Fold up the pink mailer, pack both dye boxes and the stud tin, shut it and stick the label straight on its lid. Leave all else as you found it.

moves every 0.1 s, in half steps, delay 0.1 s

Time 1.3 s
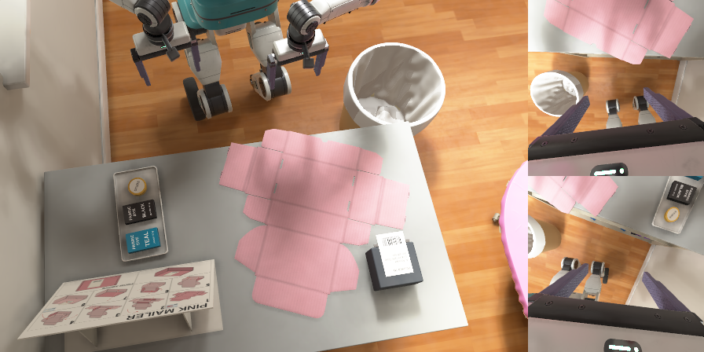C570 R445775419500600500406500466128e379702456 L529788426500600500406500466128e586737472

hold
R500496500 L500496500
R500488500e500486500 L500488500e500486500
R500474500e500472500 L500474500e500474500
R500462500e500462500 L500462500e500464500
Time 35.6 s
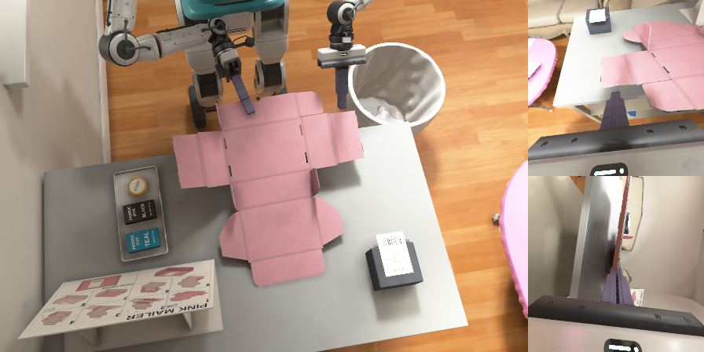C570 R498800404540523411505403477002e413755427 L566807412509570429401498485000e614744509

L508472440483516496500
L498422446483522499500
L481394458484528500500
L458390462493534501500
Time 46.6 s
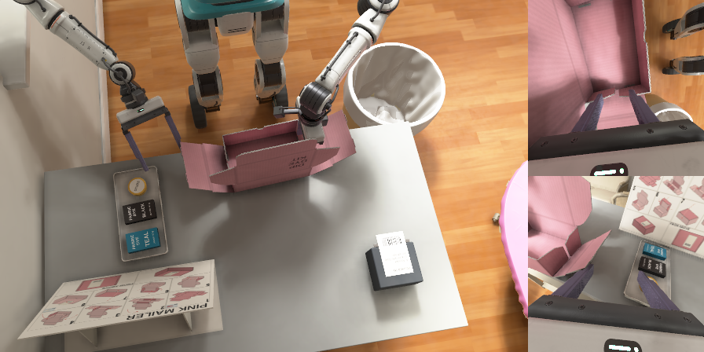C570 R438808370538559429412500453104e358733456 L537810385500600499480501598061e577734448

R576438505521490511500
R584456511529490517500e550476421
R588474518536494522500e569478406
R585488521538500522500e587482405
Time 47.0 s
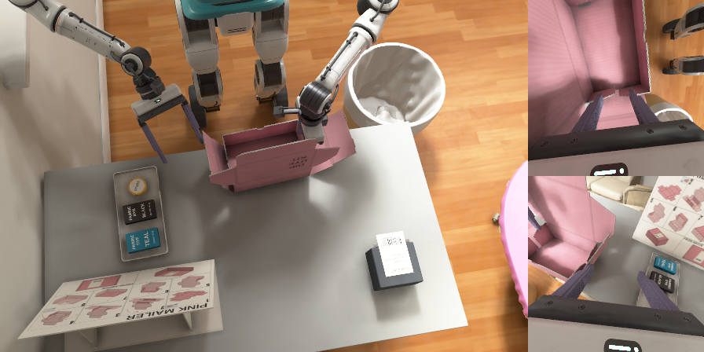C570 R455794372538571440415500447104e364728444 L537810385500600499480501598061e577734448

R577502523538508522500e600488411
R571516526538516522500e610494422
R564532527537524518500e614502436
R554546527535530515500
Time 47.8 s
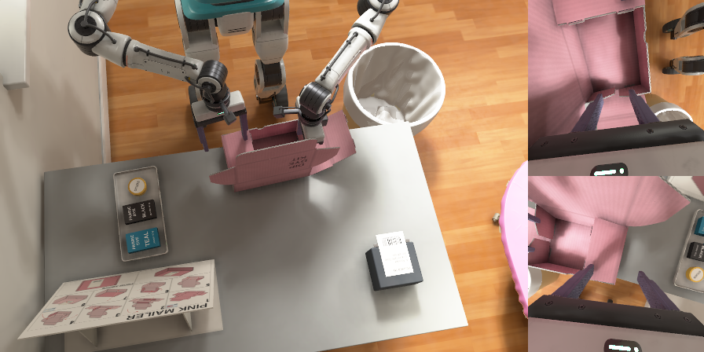C570 R480805382505598482404500470103e406729417 L537810385500600499480501598061e577734448

R479550494498506534460
R483548496494504529460
R490544495495502518460
R495534497500500503500
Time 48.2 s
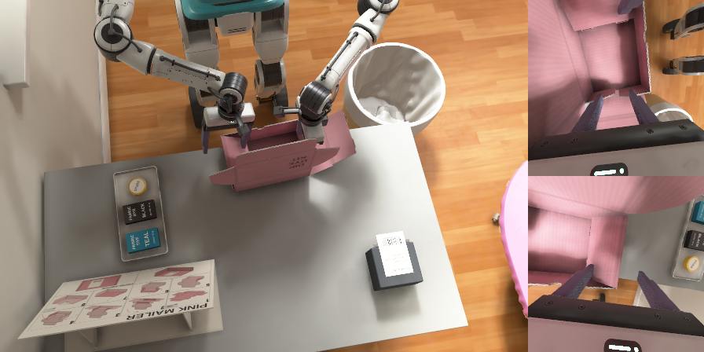C570 R478815383484597482405480477104e419733416 L537810385500600499480501598061e577734448

R497526497502498493500
R496522496501500492461
R499516496502500493460
R499508499502500496460
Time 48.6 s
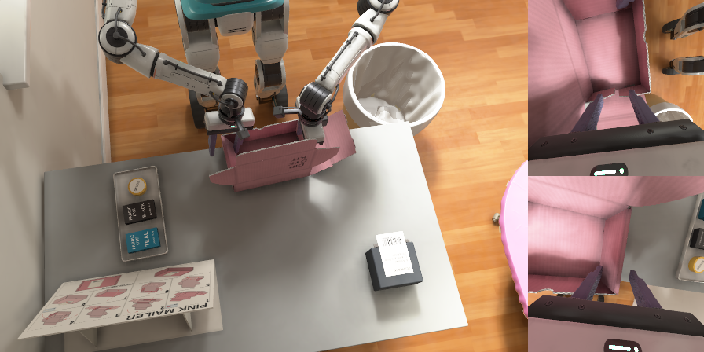C570 R477821383485597482405481477064e419736417 L537810385500600499480501598061e577734448

R499504499500500500460
R499502499500500503460
R489502496500500503461
R489508496
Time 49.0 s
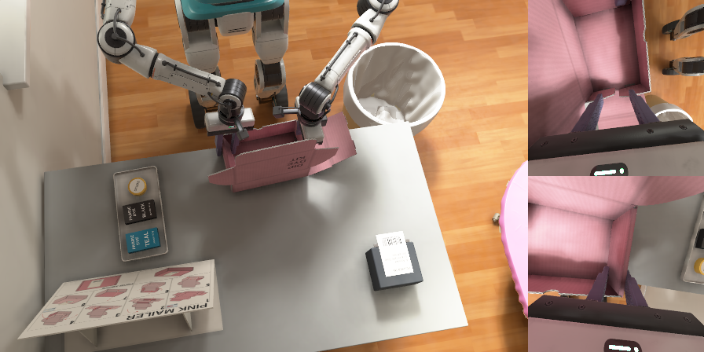C570 R479821383488598482404484477027e418736417 L536810385499600499480501598061e577734448

R496512498498500510500
R494516500498500515500
R493518498496500522500
R490516498494500529500e560498495
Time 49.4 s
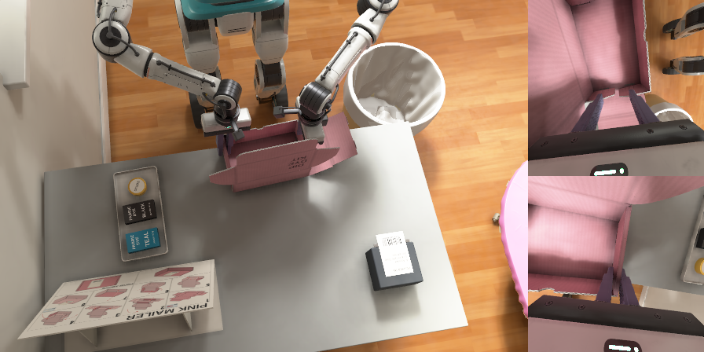C570 R478822382491598483404487476014e416736418 L537810385500600499480501598062e577734448

R490512498494500535500e571496496
R490512498492500536500e578502498
R490512498492500534500
hold
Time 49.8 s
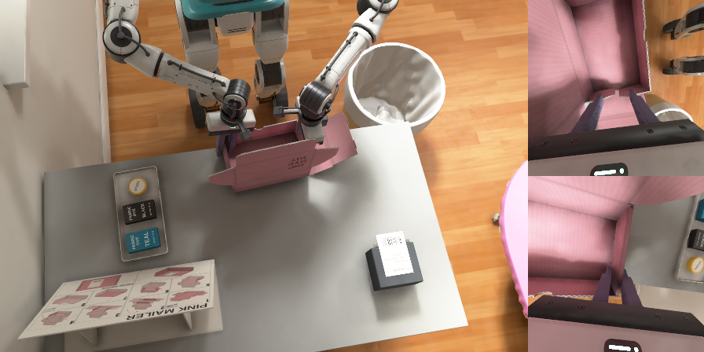C570 R477822382480596480406475477021e422735417 L537810385500600499480501598062e577734448

hold
hold
R494512500496500520522
hold
hold
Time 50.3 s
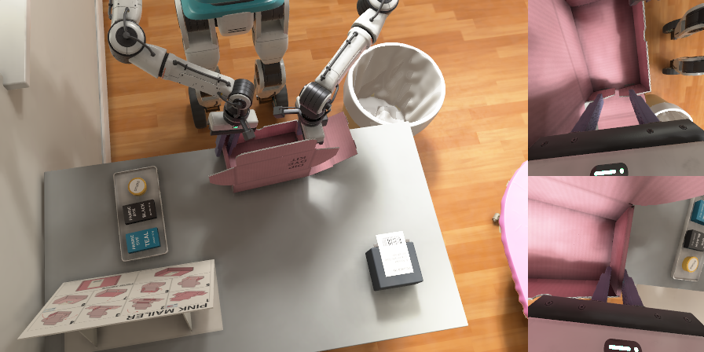C570 R477822382477595479407472477022e424735417 L537810385500600499480501598061e577734448

hold
hold
hold
R503484497502500493500
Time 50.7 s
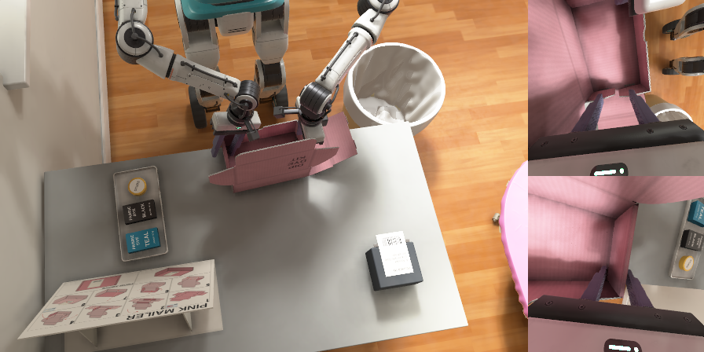C570 R476824382470593478409465478044e428736417 L537810385499600499480501598061e577734448

R511454498509500471500
R512430495512502460500
R506424492514502461500
R494442484513500470500
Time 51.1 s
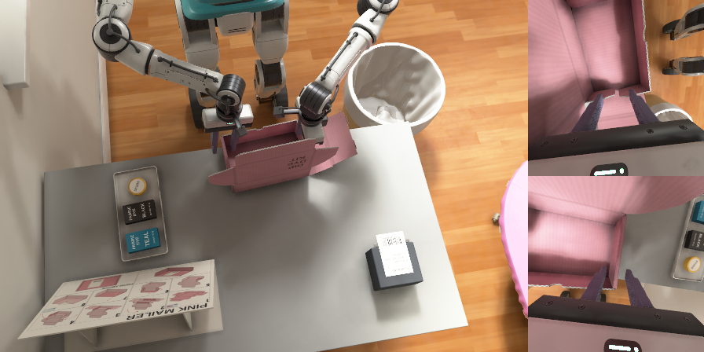C570 R478812382491598484404487477044e417732416 L536810385500600499480501598061e577734448

R477476475509500484500
R475510474505500493500
R488534487
R497536497
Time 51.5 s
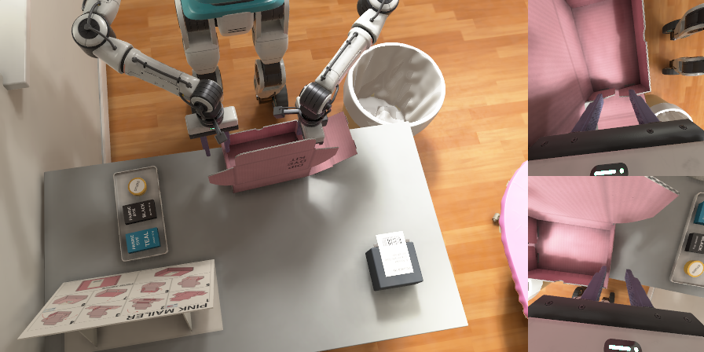C570 R474808377503599490403500476044e406730418 L536810385499600499480501598061e577734448

R499530499
hold
hold
R496526498 L504510504501498501500
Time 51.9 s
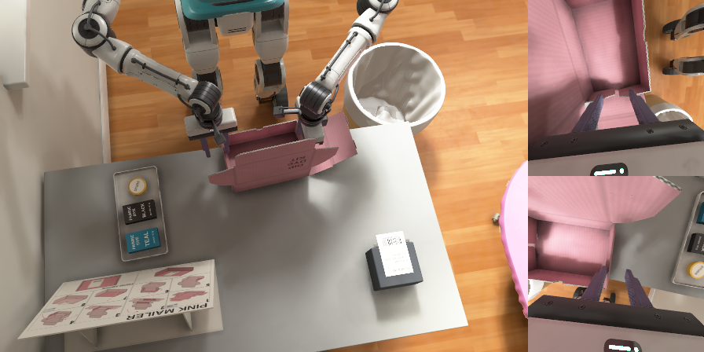C570 R474809377504599490403501476044e406731418 L536810385499600499480501598061e577734448

R497520497e504498499 L499482514497492508500
R497514497 L491452526492484518500
R499512499 L481448539484474527500
R499512499 L476468551480466534500e593506578
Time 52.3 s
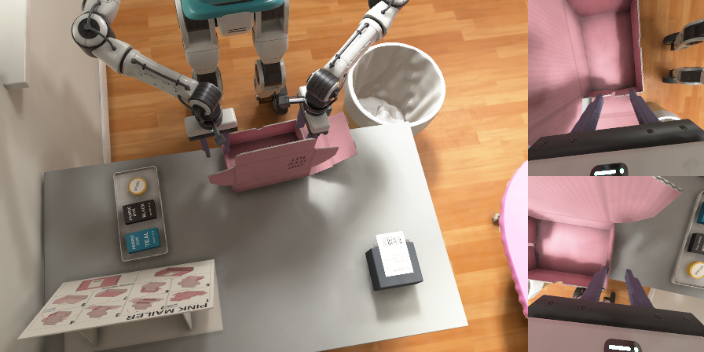C570 R474809377504600491403501476044e406730418 L535804389490599493471504596062e584733452

L480480555477462537500e591512593
L488484556477460537518e580520605
L502492554477458534500e570518612
L518502554476458530500
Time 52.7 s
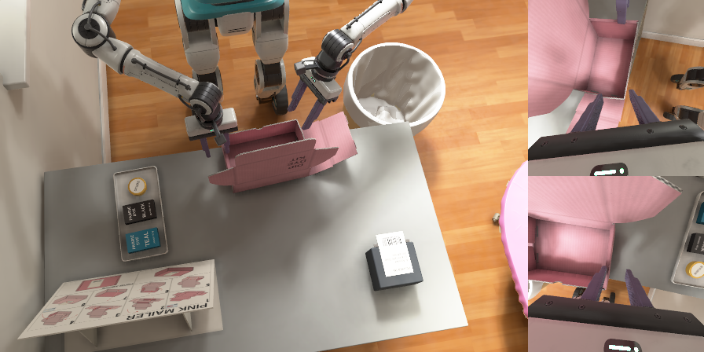C570 R474809377503599490403501476044e406731418 L532799401470590469442509581062e604736472

L541512552477454523500
L559518549479450519500
L570526545479450516500
L577530541479448516500
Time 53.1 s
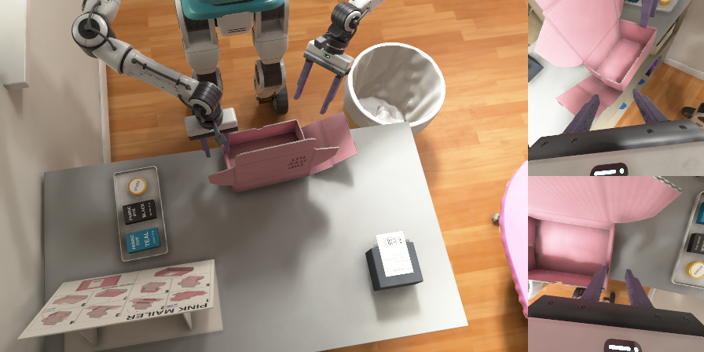C570 R474809377503599490403501476044e406731418 L542802413473577443416510553080e615737498

L584538532481448514500
L588546521482450513500
L589554504485454513500
L589556486488460511500
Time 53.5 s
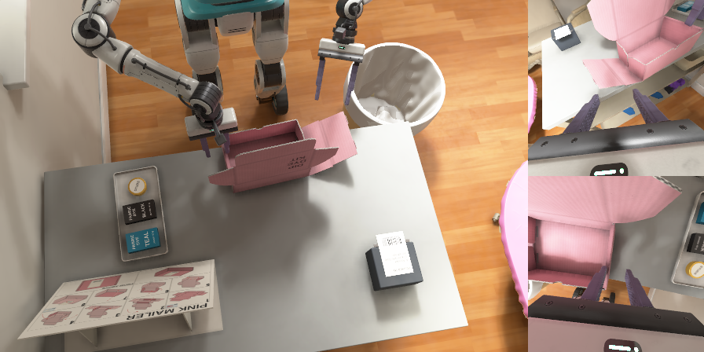C570 R474809377503599490403501476044e406731418 L561811420491566425401505516080e617736517

L582544460493470507500
L569526442496482504524
L541494437496494501500
L511462443496502501500
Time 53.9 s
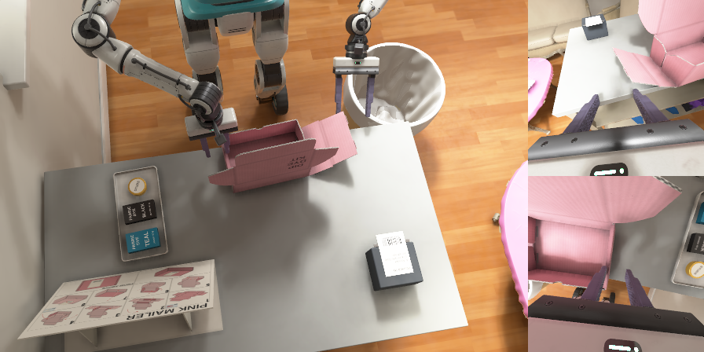C570 R474809377503599490403501476044e406731418 L577818410502561421400500497080e615741518

L478438458496506501500e506484476
L456422472496508498500e507480478
L445422474506510498500
L437432471518510500500
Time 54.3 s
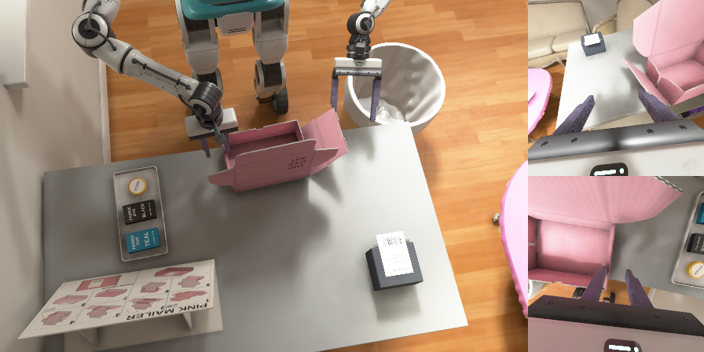C570 R474809377503599490403501476044e406731418 L572804402498559419400500502104e616739513

L424448468530510500500
L415468474538508498500
L414482478543504497500
L419494481544498498500
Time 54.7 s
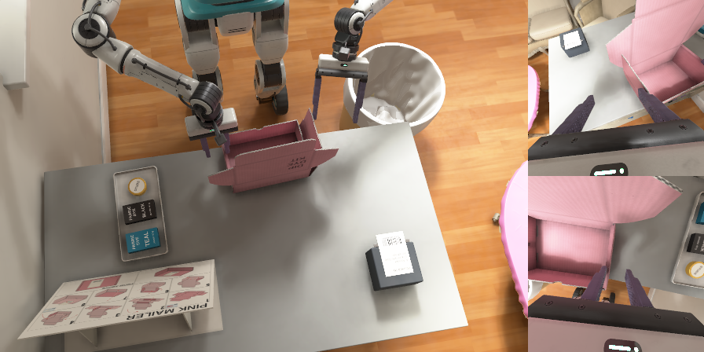C570 R474809377503599490403501476044e406731418 L555793396495577436400500509104e613740495

L424510487543488500500e428508377
L430524493543478500500
L438540499540472500500
L445554501535468504500
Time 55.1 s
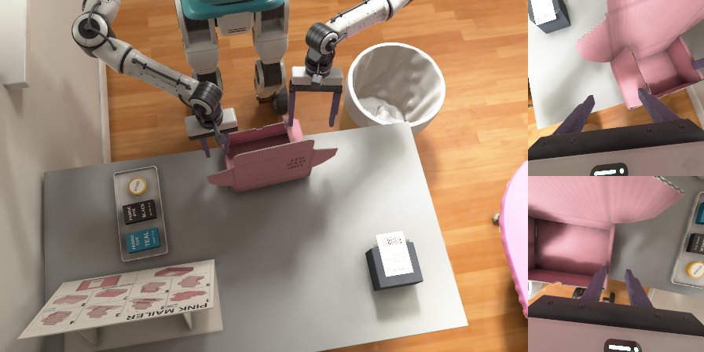C570 R474809377503599490403500476044e406730418 L539796394501593464400500497103e598742468

L460560503528470505500
L478558506521478500500
L501554507516486485500
L518550508514490471460
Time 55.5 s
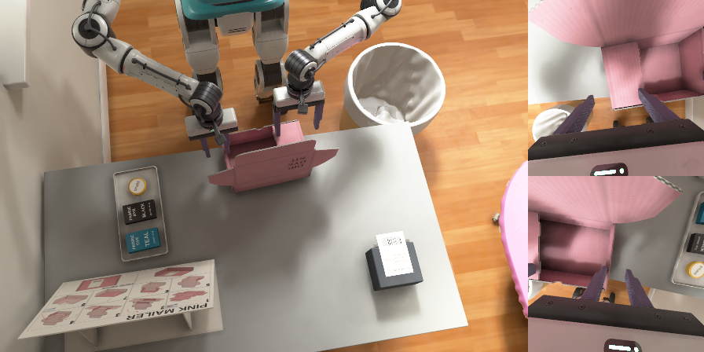C570 R474809377503599490403501476044e406730418 L531808395506599485402503478104e583747457

L519548507510496469460
L513548502506500476460
L506540500503500492500
L504528499500500503500
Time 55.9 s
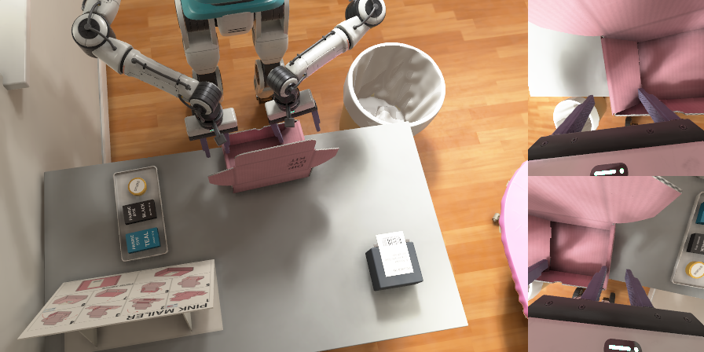C570 R474809377503599490403501476044e406731418 L534818396525596492406523476098e573749452

L504522499498500507463
L504518499497500508460
L501512499500500506460
L501506499500500503460
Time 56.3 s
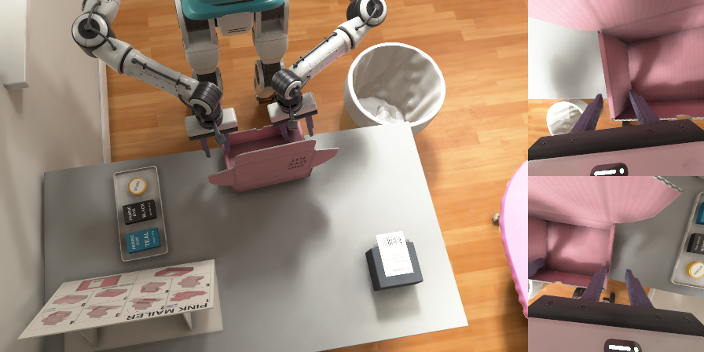C570 R474809377503599490403501476044e406731418 L535822396520597491405517476052e574751455

L504500499500500500460
hold
hold
L501508501502500490500
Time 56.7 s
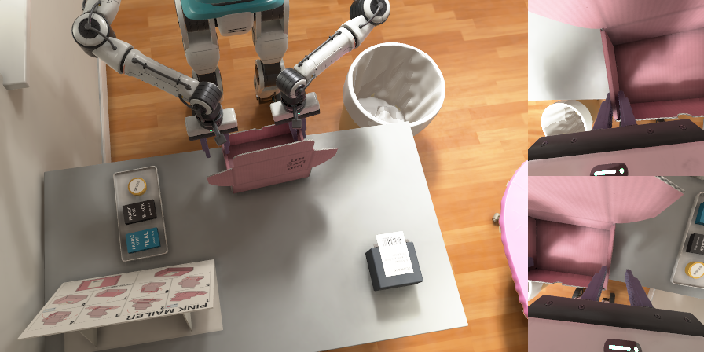C570 R474809377503599490403501476044e406731418 L535821396516598489404513476014e576751456

L503514500504500486500
L504518502505500482500
L505516503507498472500
L505512503508498466500
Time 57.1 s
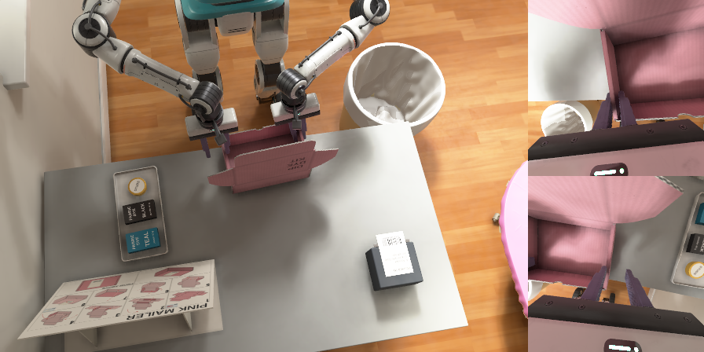C570 R474809377503599489403500476044e406731418 L535822396517598490404515476015e576751456

L507512502509498465500e441490467
L507510502509500465500
R497512500501500501500 L505510503507500472500
hold
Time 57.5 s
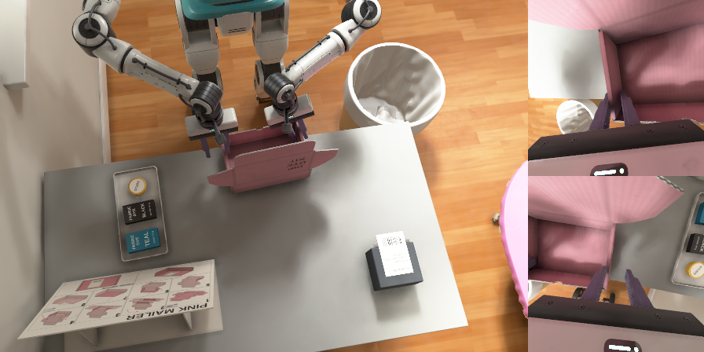C570 R474809377503599489403501476044e406731418 L536822396530595493407528477023e570750452

R499512501
hold
L503510503505498482521
hold
hold
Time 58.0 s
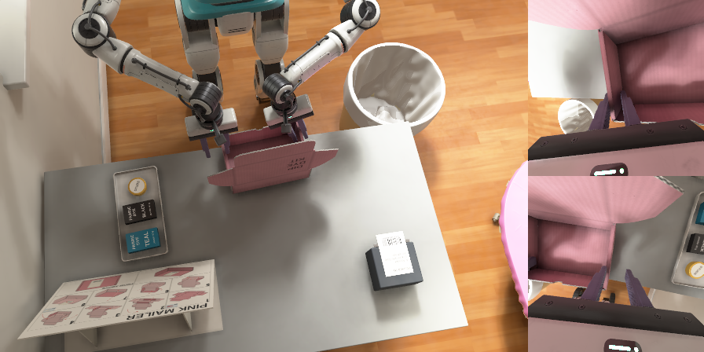C570 R474809377503599490403501476044e406731418 L536822396531595493407528477023e569750451

hold
L500494497502500493500
L496468496495500515500
L491440492492500536500
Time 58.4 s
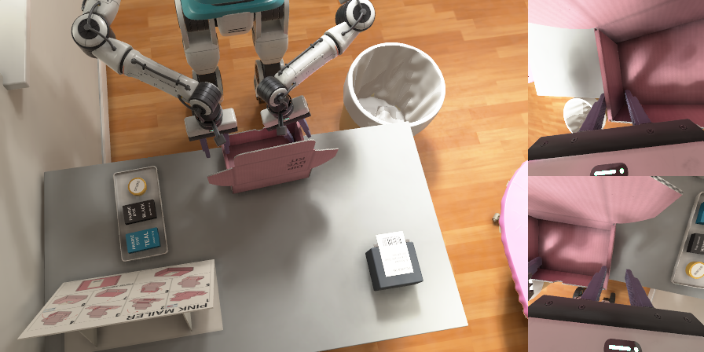C570 R474809377504599490403501476044e406731418 L535822396534594494408532477044e566750450

L496426490493500541500
L505428490495500537500
L522458489498500525500
L538492488501498513500
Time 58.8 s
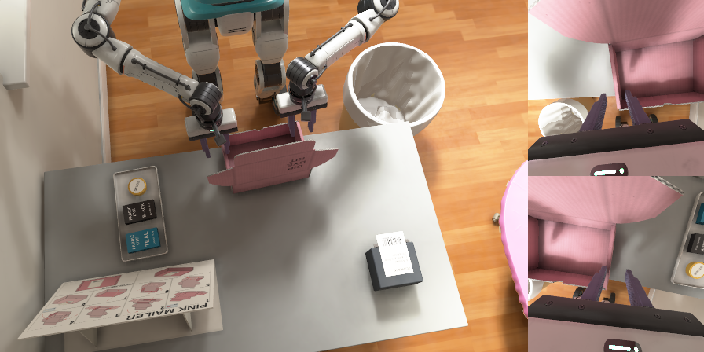C570 R474809377504599490403501476044e406731418 L536807394506599489403504476044e581746456

L527524492
L509540498501500501500
L501530499
hold
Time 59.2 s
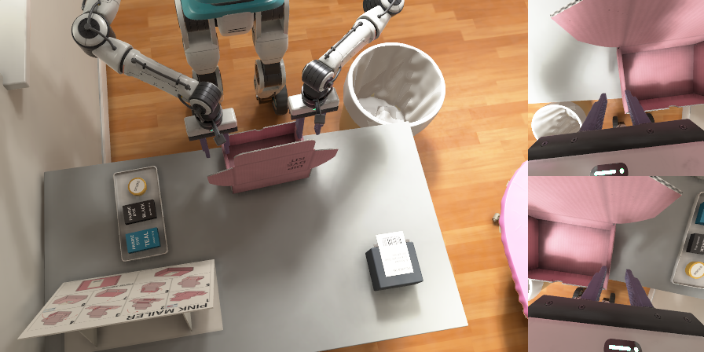C570 R474809377503599489403501476044e406731418 L540809393501599489403499476043e585747459

hold
R499512501
hold
hold
R499478501 L504484502499504496507e509484498
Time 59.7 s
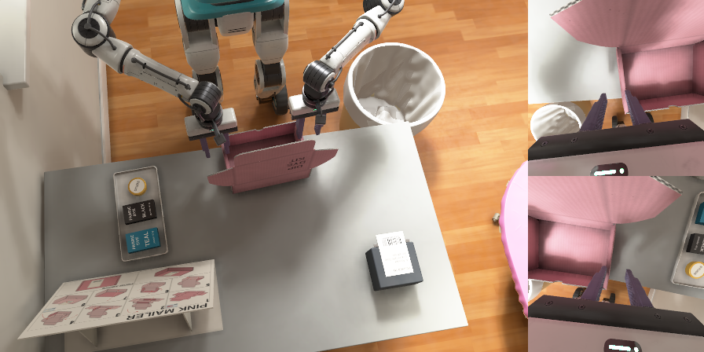C570 R474809377503599489403501476044e406731418 L540809393501599490403498476043e585747459

R491448502500500503532 L505444503496512496500
R449456505497502500500 L504426502492528497500
R401488512497506500500 L505438509489544496500
R380508513494508500500e397490543 L504454507487550498500
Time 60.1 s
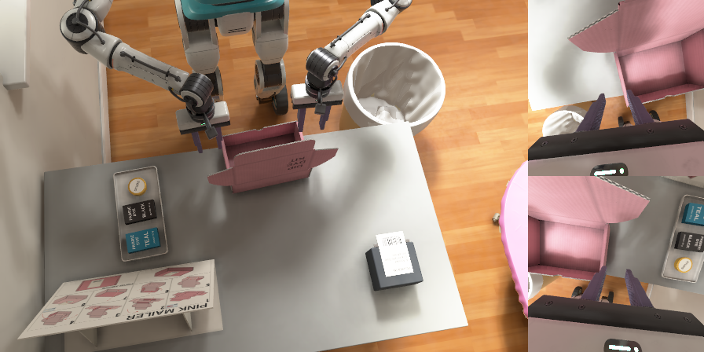C570 R466802378503599488403500478044e400727419 L541798394501599485400499492050e589742459

R380510513494506500500 L507462505487552498500
R382508514497506500500 L508464509489552499500
R380508513497508500500 L505464509489550499500
R380508513494508500500 L507464507487550498500
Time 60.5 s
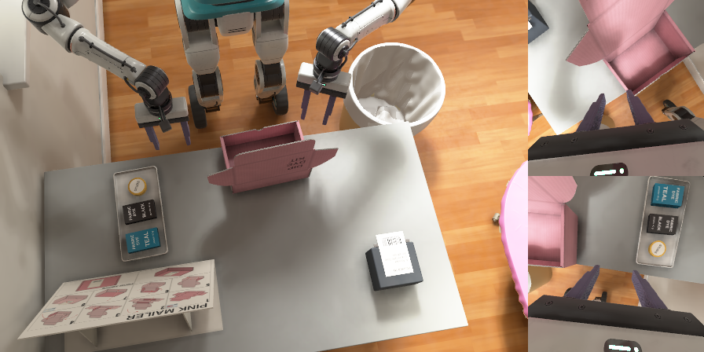C570 R439803381503599484401500483076e378725430 L542789395494597477405502531050e596738464

R380508513494506500500 L507464507487552498500
R382506511496506501500 L507464507489552499500
R383508513497508500500 L507464507489550499500
R387516512496506498500 L507464507489550499500
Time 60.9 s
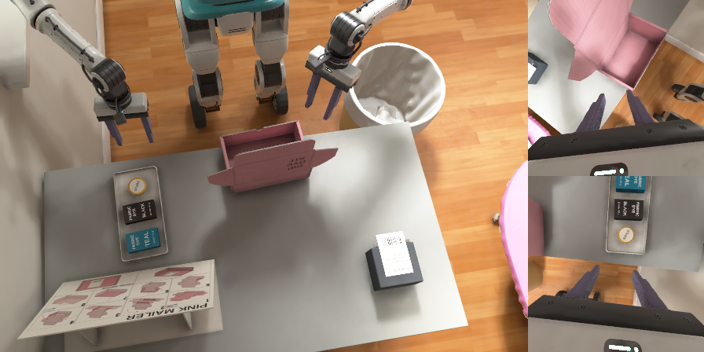C570 R413805384502598480401500488076e361723447 L544781397485595471424507565050e602735470

R399524509494506500500 L505468506489548499500
R436542506 L503480503492530499500
R474552504 L501494501
R494536500e505502490
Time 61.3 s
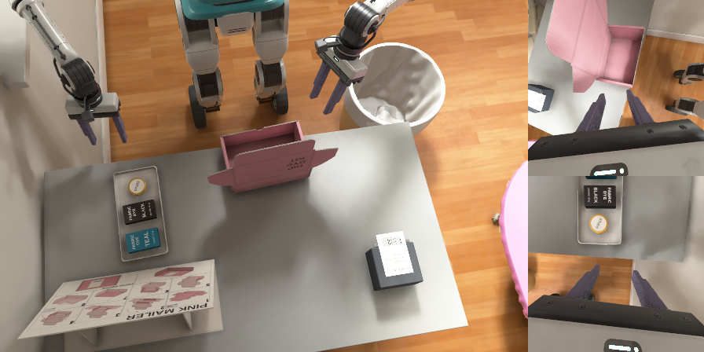C570 R395812386502597478400500492076e354720460 L544775398477593470445513583050e606732474

R500514500
hold
hold
B501500501
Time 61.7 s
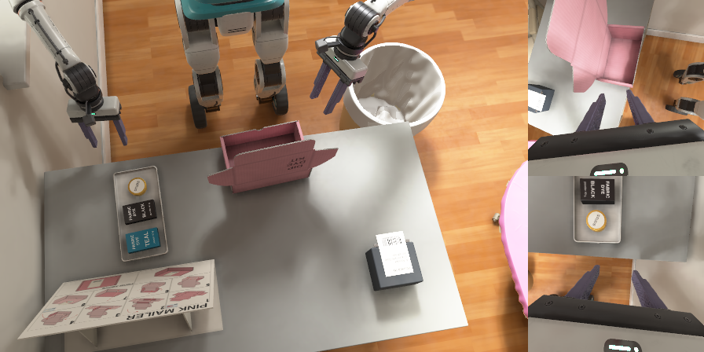C570 R394815386502597477400500492076e354721459 L545775398477593470445513582050e606732475

B510500507
B525500516
B538501525
R503504495 L503506495 B544501529
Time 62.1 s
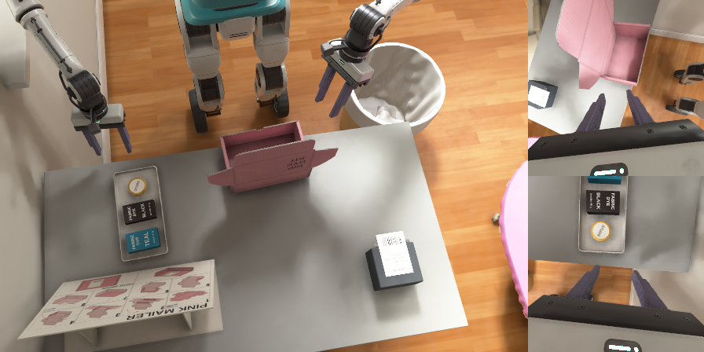C570 R400815376503597477401500488076e357721451 L550775394478593469442514580050e608732473

B541501527
B529501520
R497498503 B512500509
hold
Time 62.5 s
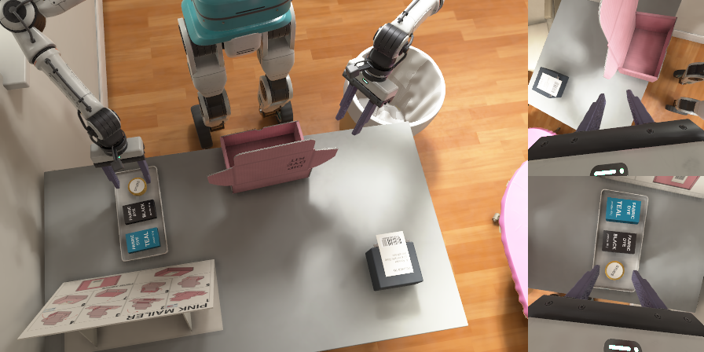C570 R415815355504598478402500481076e366721424 L563776383480593468436513576050e615732466

L496496504
hold
hold
hold
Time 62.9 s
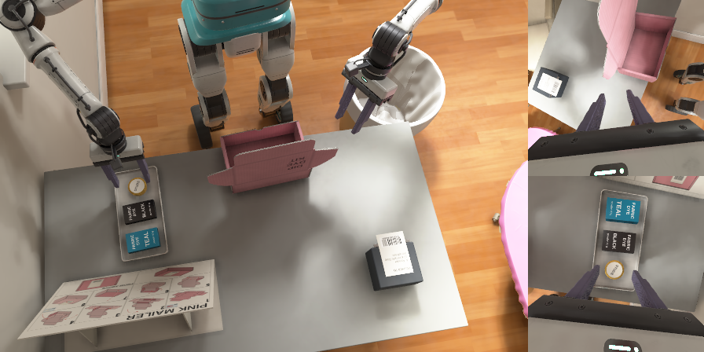C570 R414815356504597478402500481076e366721424 L562775384480593468437513576050e615732466

hold
R500514500
R501530499
R503536500
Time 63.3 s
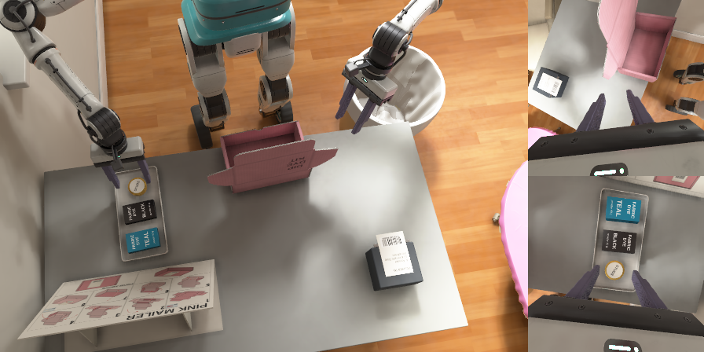C570 R414817356504597478402500481076e367721424 L562775384480593468437513576050e615732466

R503534500
R501534499
R501532499
R501518499
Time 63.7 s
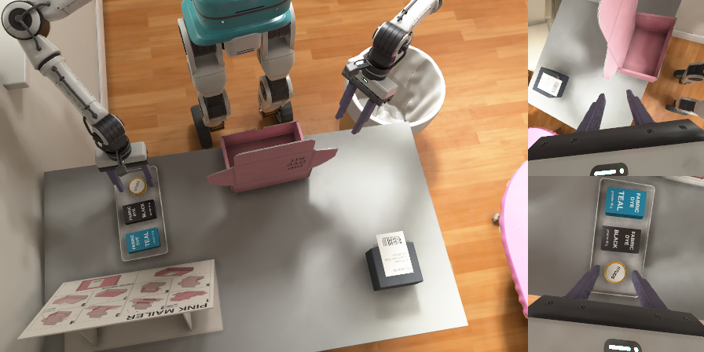C570 R414825356504597478402500481076e368724421 L562775384480593468437513576050e615732466

hold
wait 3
R500500500500500500475
hold
hold
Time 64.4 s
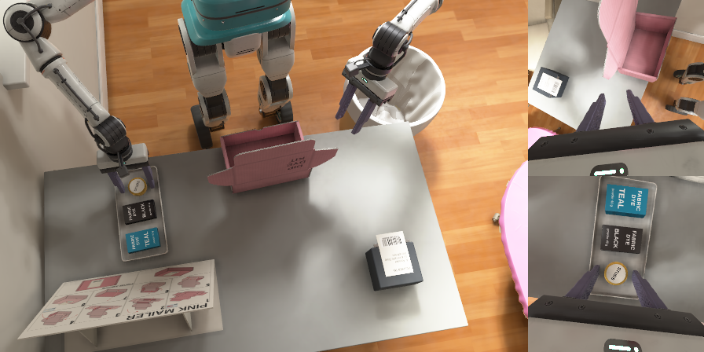C570 R415826355504597478402500481076e369725421 L562775384480593468437513576050e615732466

hold
R500500500500500500497
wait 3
R503464500
R511430504
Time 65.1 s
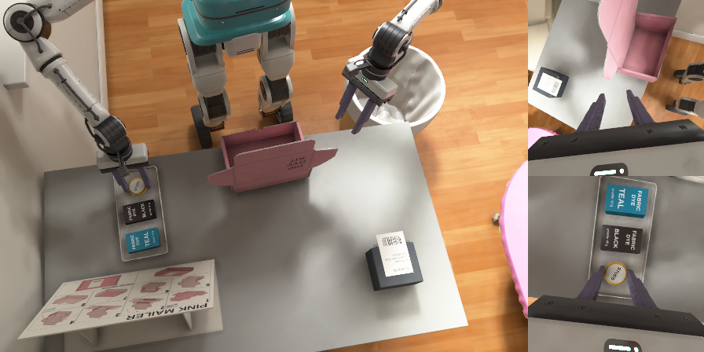C570 R415826355504597478402500481052e369725421 L562775384480593468437513576050e615732466

R543428513
R575446519
R596460521500498500500
R603468526e534508457
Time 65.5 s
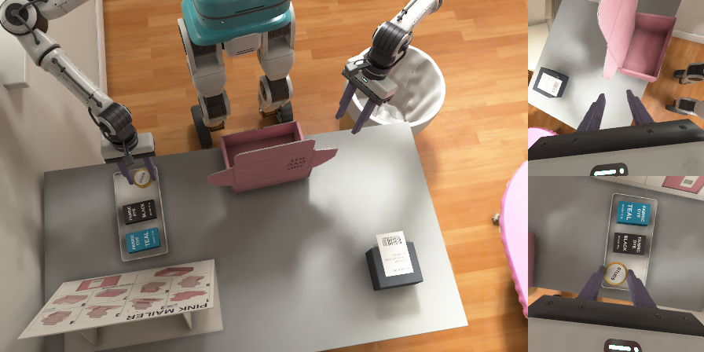C570 R424812358504597478402500481052e369722421 L562775384480593468437513576050e615732466

R605470528500498500500e543506449
R605472528
R606472526501498499500
R606474526
